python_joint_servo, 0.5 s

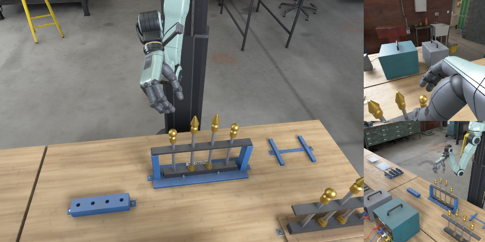R joints 10 15 143 22 -110 40, 552 48 355, 22 55 -80, 94 -35 2, 51, tips 19 22 149, 31 91 150, 9 91 150, -13 48 80. Torso joints 749. Camera 1143 149 881, -69 -9 -72, -13 99 1
arm.servo_j([0.166, 0.268, 2.503, 0.382, -1.914, 0.702])
arm.gripper.move(0.051)
arm.move_thumb(0.019, 0.022, 0.149)
arm.move_index(0.031, 0.091, 0.150)
arm.move_middle(0.009, 0.091, 0.150)
arm.move_ring(-0.013, 0.048, 0.080)
torso.move(0.749)

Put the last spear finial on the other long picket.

arm.servo_j([0.177, 0.246, 2.510, 0.391, -1.889, 0.692])
arm.gripper.move(0.064)
arm.move_thumb(0.019, 0.014, 0.149)
arm.move_index(0.031, 0.098, 0.150)
arm.move_middle(0.009, 0.098, 0.150)
